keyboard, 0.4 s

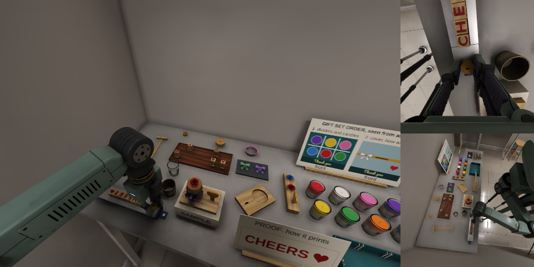R -147 490 262, 0 100 0, 44 0 90, 23. Base. Camera 539, 0 62 78, 100 0 0

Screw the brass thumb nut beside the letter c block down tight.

> r1 e46 x6
